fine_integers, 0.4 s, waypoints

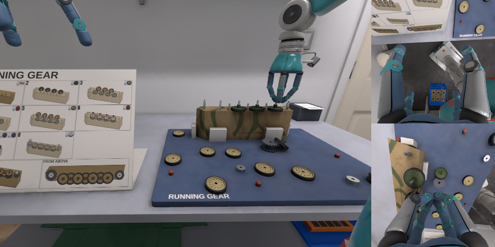R 292 -598 980, 0 0 -100, -19 98 0, 3, tips 0 -9 124, 8 0 124, 0 8 124, -8 0 125. L 415 -52 1112, 0 0 -100, 0 -100 0, 126, tips 0 73 123, 73 0 123, 0 -73 123, -73 0 123. Base. Head -43 21. Camera 145 -63 1077, 68 -64 -36, -68 -73 0
29225,-59780,97957,3056,-31252,-33,348,0,-851,12383,806,0,12446,0,837,12428,-801,0,12458,41542,-5165,111200,-31415,-2,25,12610,0,7273,12311,7282,0,12307,0,-7280,12308,-7281,0,12308,0,0,0,-7490,3657

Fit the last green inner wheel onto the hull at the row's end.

23437,-62021,91693,2111,-33851,-5746,3139,0,-2243,12365,2295,0,12325,0,2228,12309,-2298,0,12338,41521,-5167,111208,-31416,-1,12,12610,0,7273,12311,7282,0,12307,0,-7281,12308,-7281,0,12308,-11,-2,0,-7487,3657
